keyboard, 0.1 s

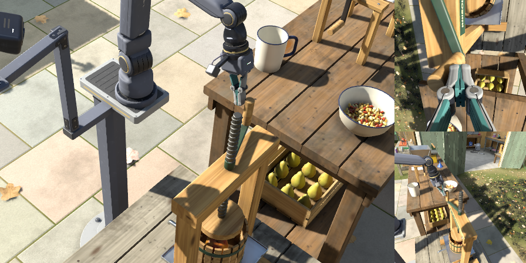R 175 985 1077, 17 95 -26, -74 30 60, 0. Camera 2193, 5 72 69, 100 -6 0

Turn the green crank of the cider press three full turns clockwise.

> d21 s11
